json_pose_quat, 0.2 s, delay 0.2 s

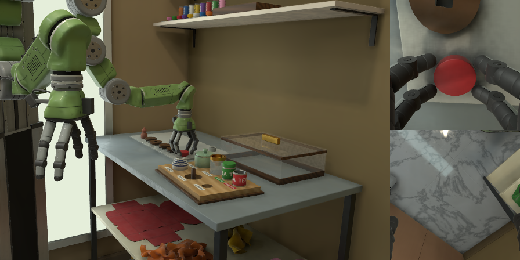R 323 -372 209, 0 0 -100, 0 100 0, 126, tips 18 -74 147, 18 74 147, -18 74 147, -18 -74 147. L 376 477 29, 0 0 -100, 72 69 0, 37, tips 18 26 147, 18 -27 147, -18 -28 146, -18 27 147. Base. Camera 706 -1048 429, -18 96 -19, 98 19 3
{"right": {"position": [0.323, -0.372, 0.209], "rotation": [0.001, 0.000, -1.000, 0.000], "gripper": 0.126, "thumb": [0.018, -0.074, 0.147], "index": [0.018, 0.074, 0.147], "middle": [-0.018, 0.074, 0.147], "ring": [-0.018, -0.074, 0.147]}, "left": {"position": [0.376, 0.477, 0.029], "rotation": [0.000, -0.391, -0.921, -0.002], "gripper": 0.037, "thumb": [0.018, 0.026, 0.147], "index": [0.018, -0.027, 0.147], "middle": [-0.018, -0.028, 0.146], "ring": [-0.018, 0.027, 0.147]}, "base": [0.000, 0.000, 0.000]}

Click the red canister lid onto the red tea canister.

{"right": {"position": [0.323, -0.373, 0.209], "rotation": [0.002, 0.000, -1.000, -0.001]}, "left": {"gripper": 0.013, "thumb": [0.018, 0.018, 0.147], "index": [0.018, -0.019, 0.147], "middle": [-0.018, -0.020, 0.146], "ring": [-0.018, 0.019, 0.147]}}
